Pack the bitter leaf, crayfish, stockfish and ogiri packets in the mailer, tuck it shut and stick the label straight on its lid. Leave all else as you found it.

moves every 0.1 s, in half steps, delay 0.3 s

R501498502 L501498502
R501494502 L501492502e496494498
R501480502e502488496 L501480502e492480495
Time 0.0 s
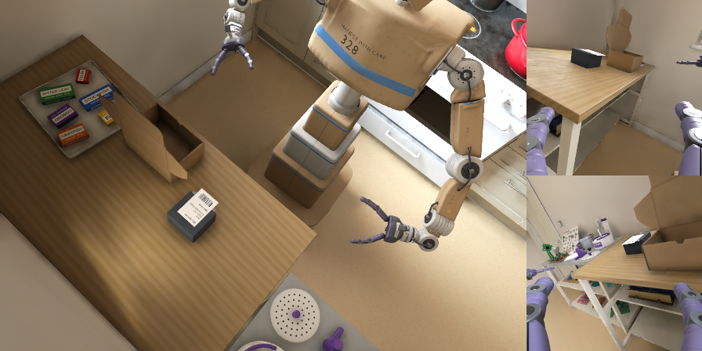C563 R517781493501507400409541502126t500426646i500574647e565753583 L633797358403507525522472593126t500575646i500426647e705746391

R501464502e503474493 L501462502e488462493
R501450502e503464493 L501448502e490450492
R501442502e502458496 L501440502e496446493
R501446502e502458496 L502444503e494448494
R501450502e501458497 L500450504e488452496
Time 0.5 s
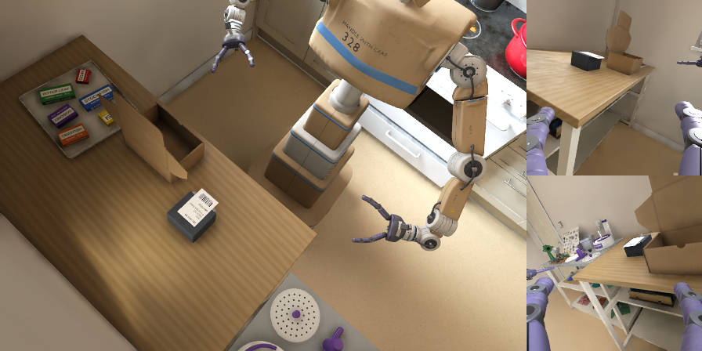C563 R517775493501507400409541502126t500426646i500574647e566748582 L633790358403507525522472594126t500575646i500426647e704739390

R501452502e501460497 L499452503e488454496
R501454502e501460497 L501454502e489456498
R501458502e500460496 L501456502e486458497
R501468502e496462493 L502466503e474464500
Re498478494 Le477480501
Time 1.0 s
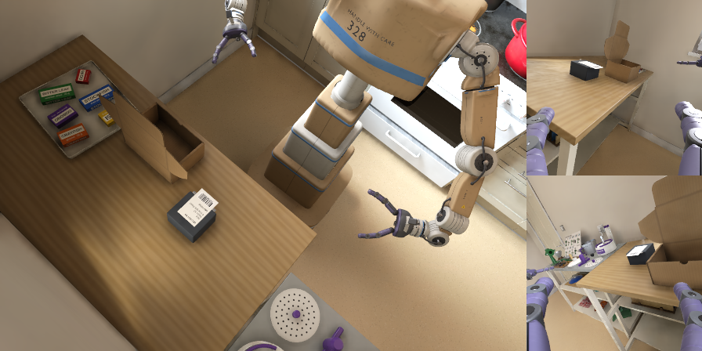C563 R517762493501507400409541502126t500426646i500574647e566737582 L633778358403507525522472594126t500575646i500426647e703727389

R501494502
hold
hold
hold
hold
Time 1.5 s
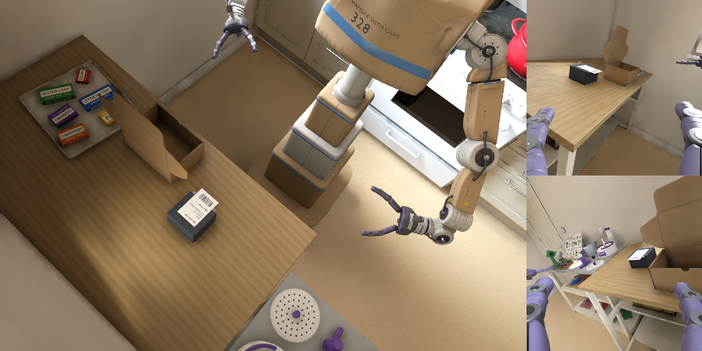C563 R517758493501507400409541502126t500426646i500574647e566732581 L633774358403507525522472593126t500575646i500426647e699722389

B502496503
B506487507
B510476513
B515467519
B519459525
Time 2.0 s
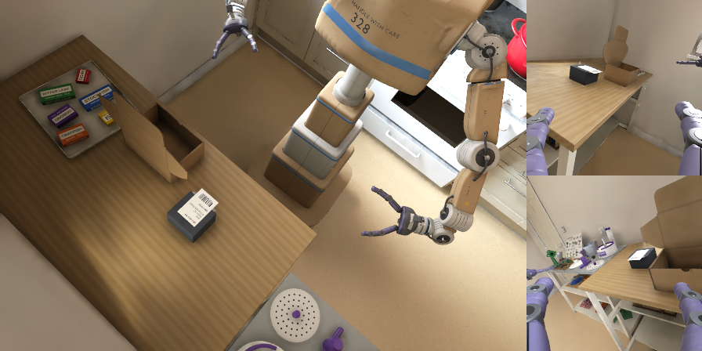C563 R516758492502507400409540501126t500426646i500574647e563733581 L634774358403507524521472594126t500575646i500426647e698722390

B524450530
L498496501 B526445532
B529439536
B530436537
B531435538
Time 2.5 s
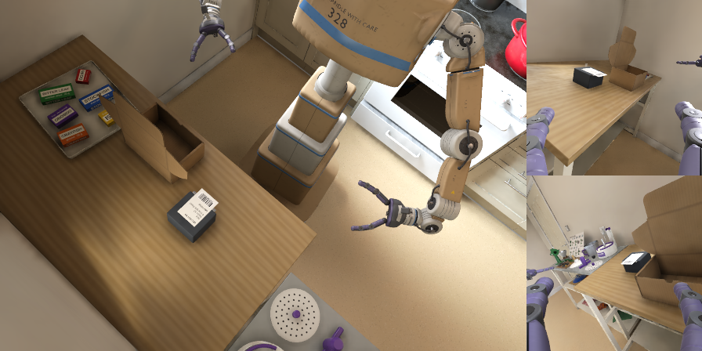C563 R492758486510507401409541493126t500426646i500574647e532733578 L621774363401507515513472595126t500575646i500426647e683722400

B531435538
B529438537
R504496502 B527442535
B524449530
B521456526
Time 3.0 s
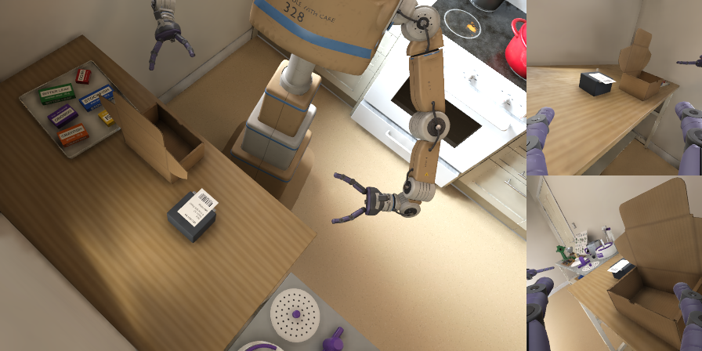C563 R458758473524507403411541481126t500426646i500574647e486733569 L602774368400507502500472596126t500575646i500426647e659722413

B517462522
B512473516
B508483510
hold
hold
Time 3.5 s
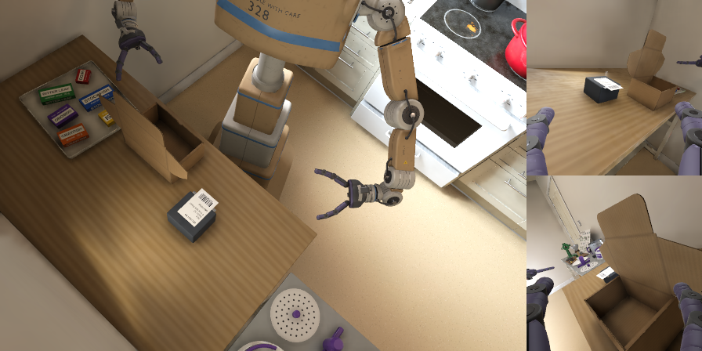C563 R437758462532507406413541473126t500426646i500574647e457732561 L590774370401507493491472596126t500575646i500426647e644722420

hold
hold
hold
hold
hold
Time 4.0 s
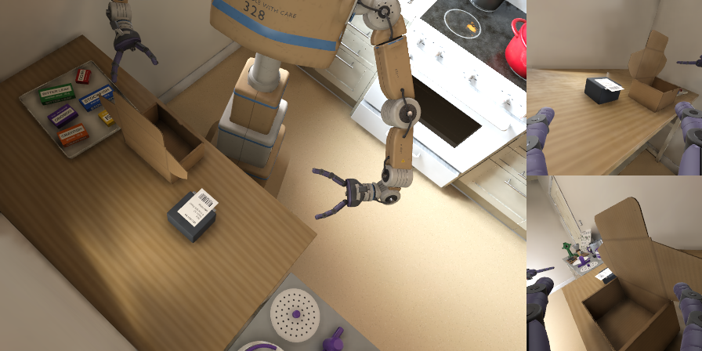C563 R437758461533507406413541473126t500426646i500574647e455732560 L590774370401507492491472596126t500575646i500426647e642722420

hold
R498498504502502499500t500501500i500499500
R476502506510512501500t500512500i500488500
R452504507520522501500
R440506510524528501500t500510499i500490499
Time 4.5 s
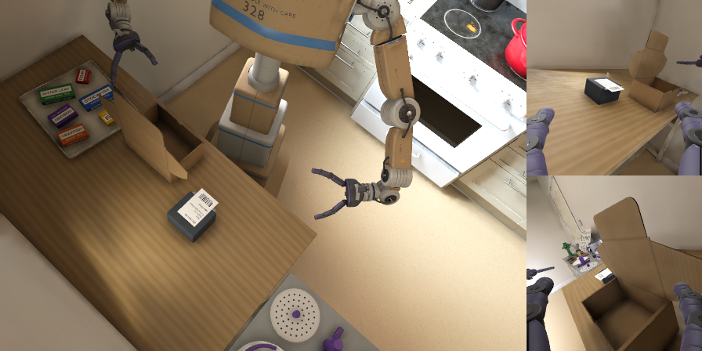C563 R436758461532507406413541473126t500426646i500573647e455732560 L590774370401507492491472596126t500575646i500426647e642722420

R437506510526530500500t500507499i500490499
R437506510526530500500t500506500i500489500
R436506508526530500500t500506500i500488500
R439506509524530501500t500506500i500489500
R438506507525530503500t500507500i500495500
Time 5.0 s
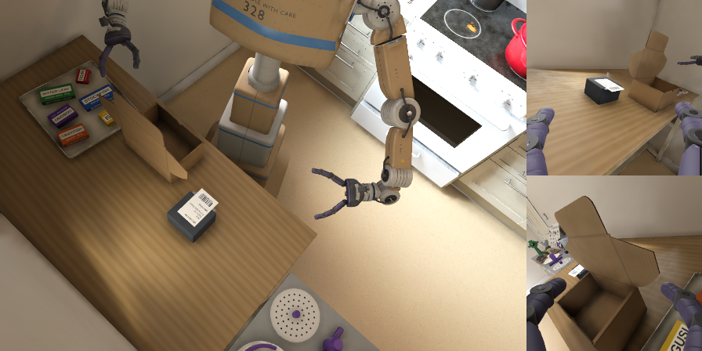C563 R421761463511527404410543502097t500442646i500555646e457732562 L590774370401507492491472596126t500575646i500426647e642722420

R437506510527530501500t500508500i500496500
R436506508526530500500t500508500
R438508507524530501500t500501501i500489500
R438508507524530501500t500499500i500499500
R438506507527530501500t500501500
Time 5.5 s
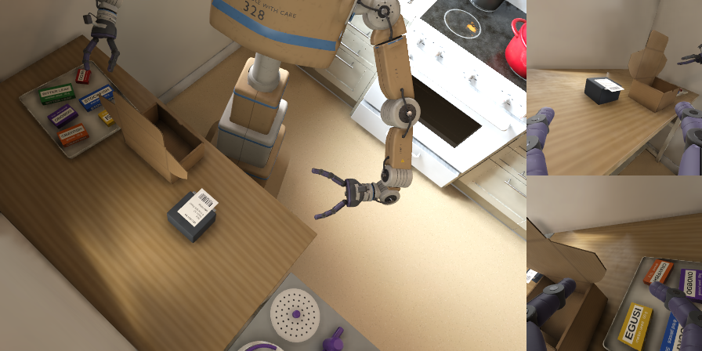C563 R404764465487548413415539535076t500453646i500545647e454731561 L590774370401507492491472596126t500575646i500426647e642722420

R438506507527530501500t500503500
R438506507527528501500t500503500i500502500
R438508507526530500500e461514444
R436508508526530500500e476540411
R439508506526530500500e482544395
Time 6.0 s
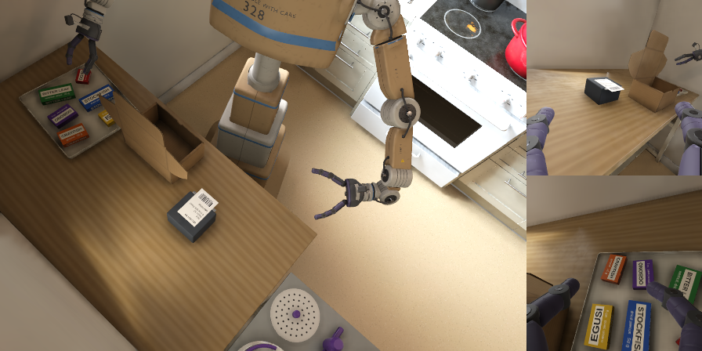C563 R387767466467566432427528563072t500455646i500544647e444729556 L590774370401507492491472596126t500575646i500426647e642722420

R438506504527530501500e473526399
R438506504529530500500e465508413
R437508505527530501500e463494424
R439508506524528501500e471492433
R461504506517518501500e482494454
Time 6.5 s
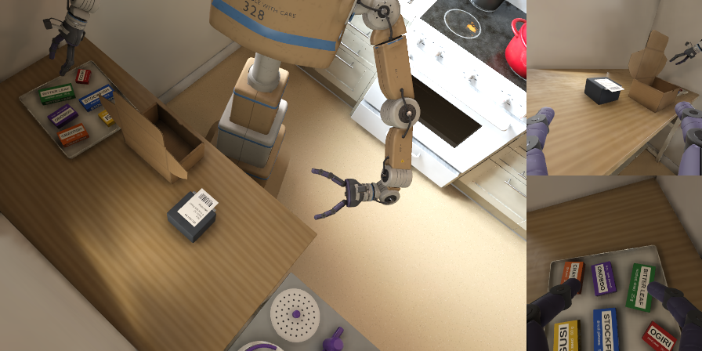C563 R371769468452578460447511584072t500455646i500544647e437736534 L590774370401507492491472596126t500575646i500426647e642722421

hold
hold
R504498502
hold
hold
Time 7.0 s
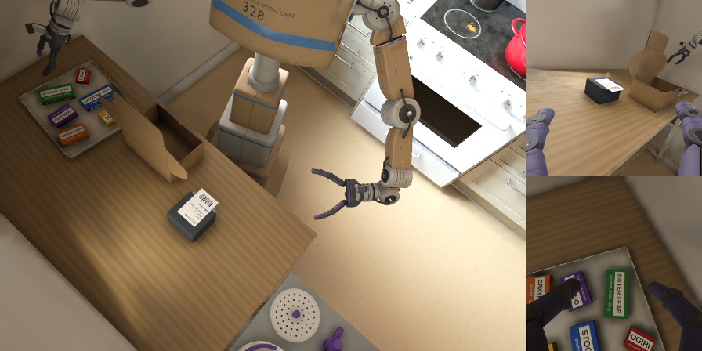C563 R362771469448582476458500591072t500455646i500544647e433735525 L590774370401507492491472596126t500575646i500426647e643722421

hold
hold
R502494503
hold
R504494502
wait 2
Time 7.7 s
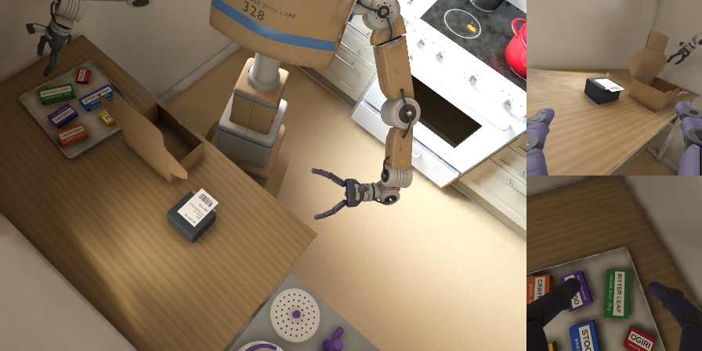C563 R362771469448582476458500591072t500455646i500544647e433735525 L590774370401507492491472596126t500575646i500426647e642722421

hold
R498540504500490500500t500499500i500501500e514510515
R494580509500480500500e527518528
R492604513500474500500e523512532
R489602512498474501500
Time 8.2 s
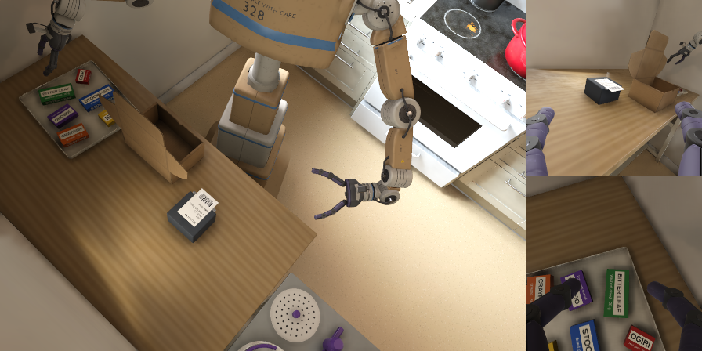C563 R362773469449582475456500590072t500455646i500544647e434735526 L590774370401507492491472596126t500575646i500426647e642722421

R490602511499474503500
R492598510499476503500
R497560507
R500522504
R502500503500498500500
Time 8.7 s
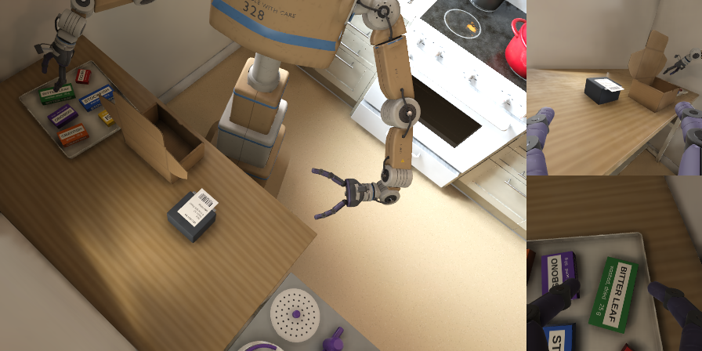C563 R360800471456582464437500578073t500455646i500545647e437736530 L590774370401507492491472596126t500575646i500426647e642722421

hold
hold
R501520502
R501544502499500503500
R503560501
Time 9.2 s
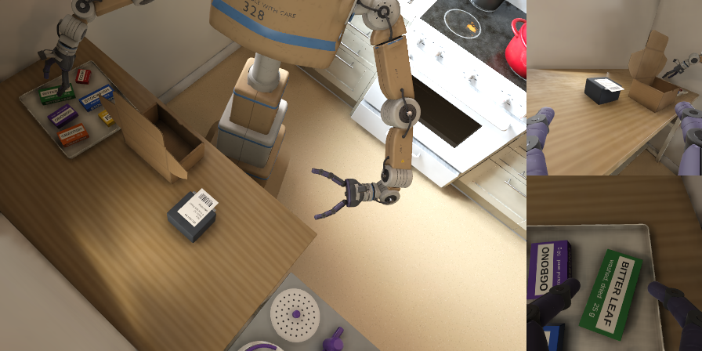C563 R360803471457582463435500576073t500455646i500545647e436736530 L590774370401507492491472596126t500575646i500426647e642722421

R502556503
R501532502
hold
hold
R502496503t500505500i500495500
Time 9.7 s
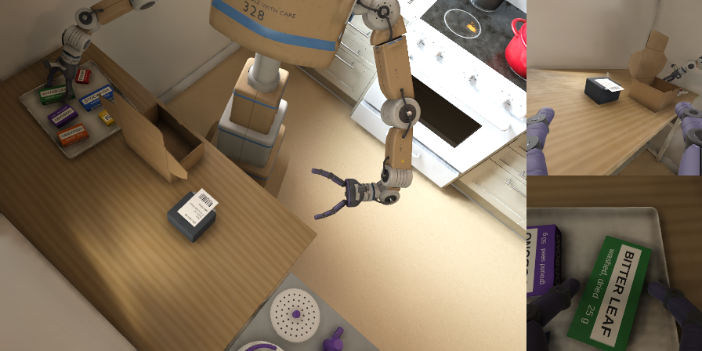C563 R359815471456582463435500576073t500455646i500545647e436737524 L590774370401507492491472596126t500575646i500426647e642722421

hold
Ri500495500
Rt500505500i500495500
Rt500505500i500495500
Rt500505500i500495500
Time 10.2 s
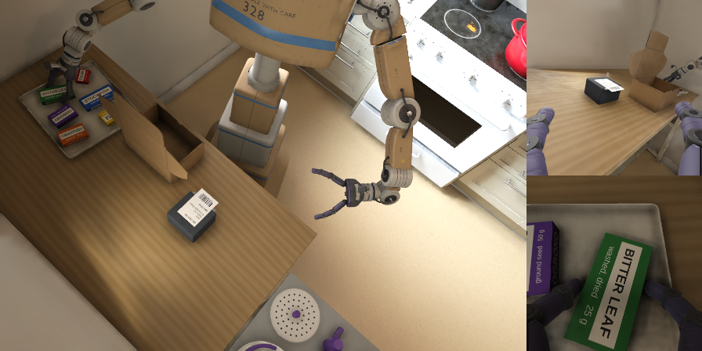C563 R360815471456582463435500576065t500459646i500540647e436737524 L590774370401507492491472596126t500575646i500426647e642722421

Rt500501500i500499500
Rt500504499i500494499
Rt500507498i500488498
Rt500509498i500486497
Ri500486498
Rt500510499i500485498
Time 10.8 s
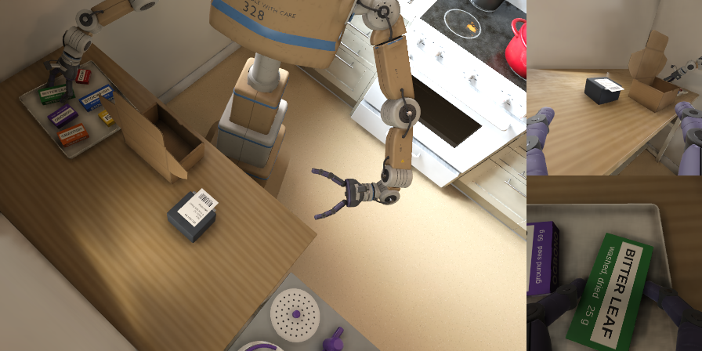C563 R360815471456582463435500576057t500463646i500537646e436737524 L590774370401507492491472596126t500575646i500426647e642722421

Ri500486498
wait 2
R506452501500498500500
R514408500499494498500e503492548
R538394499500482500500e504490562
R561412499500470500500
R579426497500462500500
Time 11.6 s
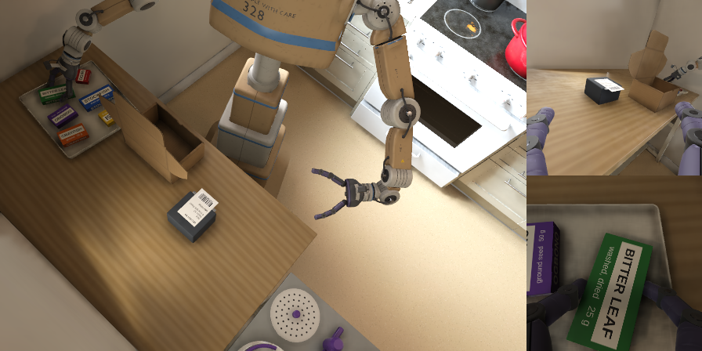C563 R360810471456582462435500576055t500464646i500536646e437737529 L590774370401507492491472596126t500575646i500426647e642722421

R582434494499458498500
R584448493499458498500
R587458494499458498500
R594472494499458498500
R598482494501456497500
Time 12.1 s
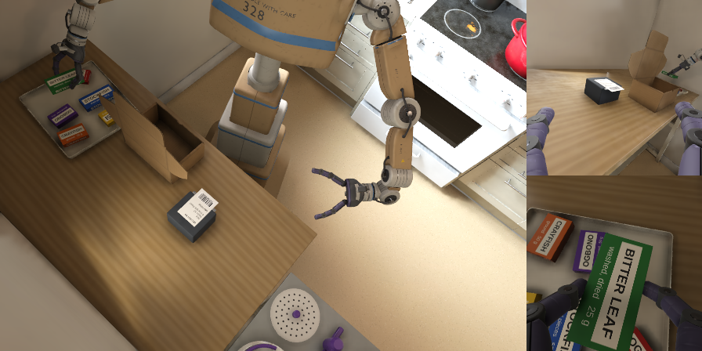C563 R377790470468582452416499554055t500464646i500536646e440735542 L590774370401507492491472596126t500575646i500426647e643722421

R598490494501458497500e503486527
R602494491499456498500e498480530
R600496485499456498500e495482522
R596498479499458498500e484480513
R591498467499458498500e476484496
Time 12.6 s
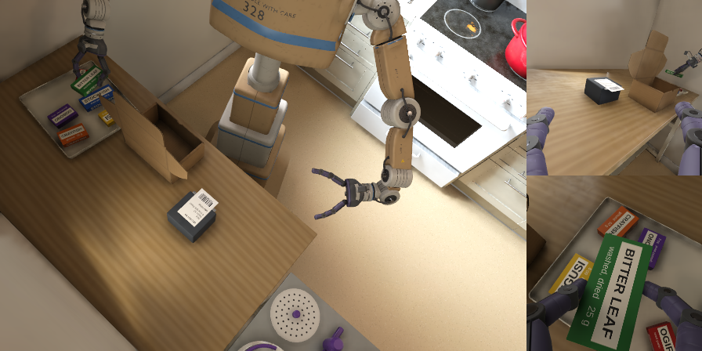C563 R401785467487582444402499521055t500464646i500536646e442732549 L590774370401507492491472596126t500575646i500426647e642722420

R589498457499458498500
R581496445499458498500e463494457
R580496439500458500500e454490444
R576498437500458500500e460496431
R576496434499458498500e462498420
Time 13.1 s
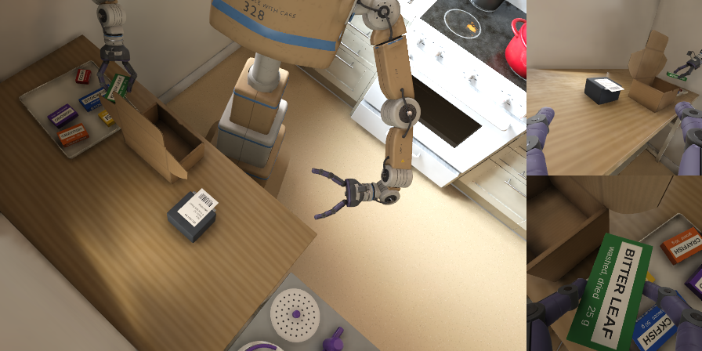C563 R424785459508582443401500485055t500464646i500536646e437729547 L590774370401507492491472596126t500575646i500426647e642722420

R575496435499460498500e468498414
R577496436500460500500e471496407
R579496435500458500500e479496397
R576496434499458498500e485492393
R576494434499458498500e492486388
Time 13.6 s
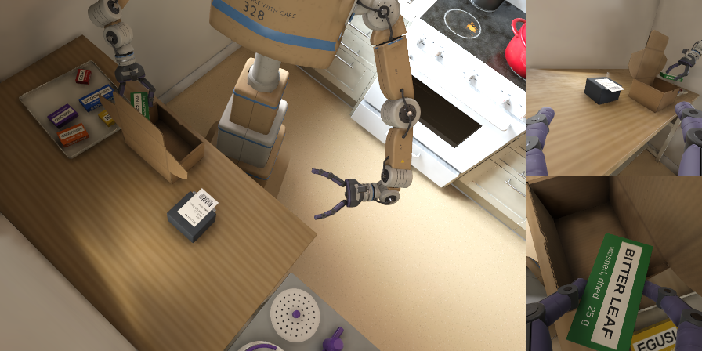C563 R444785442528582450413500451055t500464646i500536646e428729527 L590774370401507492491472596126t500575646i500426647e642722421

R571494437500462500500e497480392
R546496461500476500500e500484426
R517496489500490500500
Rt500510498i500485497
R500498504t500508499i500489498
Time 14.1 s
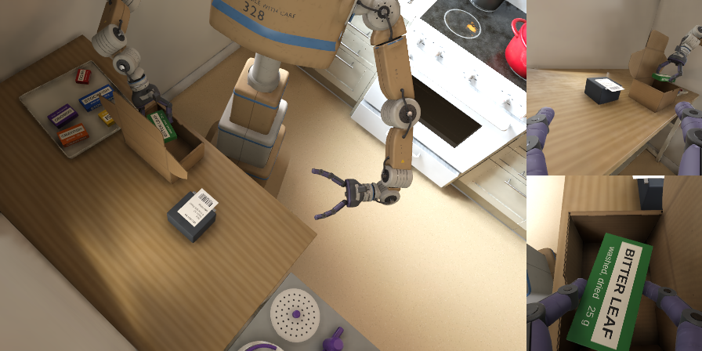C563 R463785425543582463435500424055t500464646i500536646e425725503 L590774370401507492491472596126t500575646i500426647e642722421

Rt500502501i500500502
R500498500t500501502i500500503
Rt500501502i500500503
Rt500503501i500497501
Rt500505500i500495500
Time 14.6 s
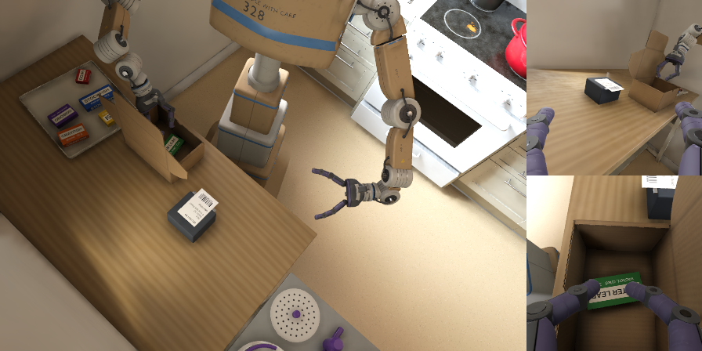C563 R464785425544582464437500423027t500477645i500521645e425725502 L590774370401507492491472596126t500575646i500426647e642722421

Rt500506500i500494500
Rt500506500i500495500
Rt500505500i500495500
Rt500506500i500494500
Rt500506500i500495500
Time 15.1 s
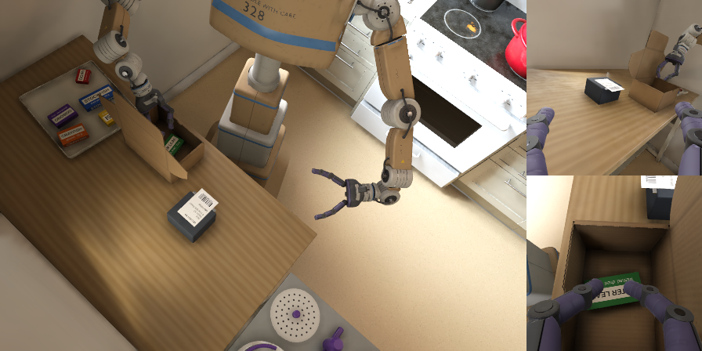C563 R464785424544582464436500423017t500482646i500516647e425725503 L590774370401507492491472596126t500575646i500426647e642722421

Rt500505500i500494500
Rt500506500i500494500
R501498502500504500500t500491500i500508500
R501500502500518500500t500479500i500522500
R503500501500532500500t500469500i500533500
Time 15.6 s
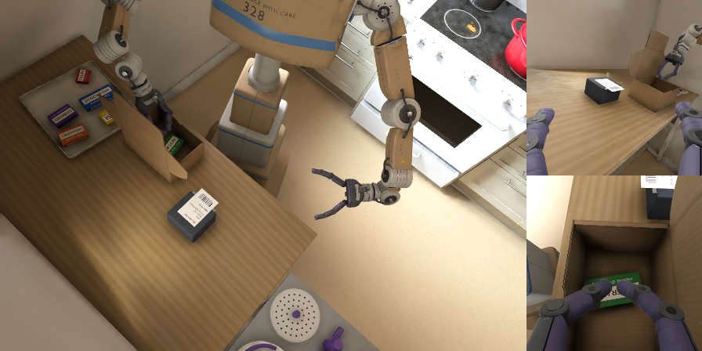C563 R464785424544582464436500423001t500491646i500509647e425725503 L590774370401507492491472596126t500575646i500426647e642722421

R502502503500538500500t500474500i500529500
R504502502500540500500t500484499
R503502501498540501500
R503502501498538501500i500503499
R503504501500538500500t500499500
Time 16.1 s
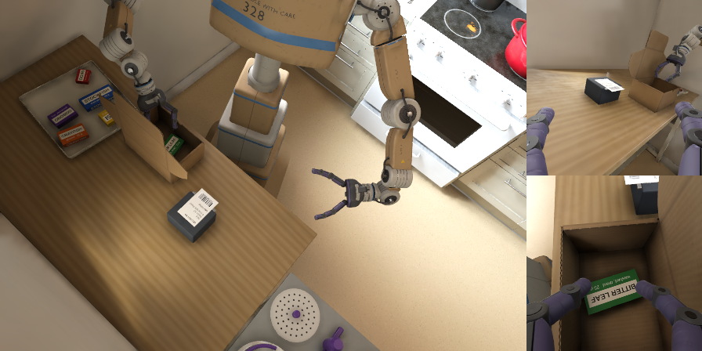C563 R464785424535582455421500438062t500460647i500539647e427728508 L590774370401507492491472596126t500575646i500426647e643722421

R502502499500538500500
R502502499498540501500
R503502501498538501500
R503504501500540500500
R503502498500538500500
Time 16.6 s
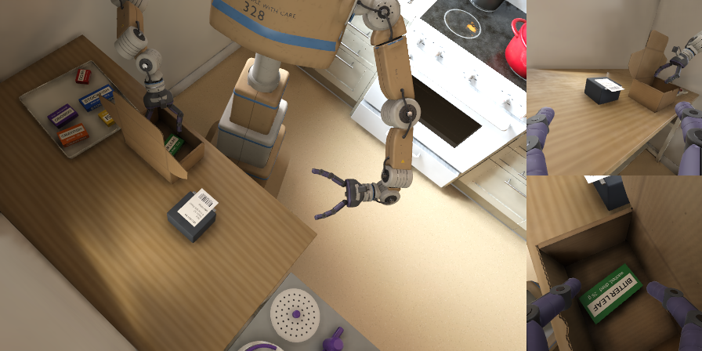C563 R464787423518582446405500468071t500456646i500544646e431733513 L590774370401507492491472596126t500575646i500426647e642722421

R504504500498538501500e542532506
R503502498498538501500e553536511
R502502499498540501500e553534511
R502502499500540500500
R503502501500538500500e510506489
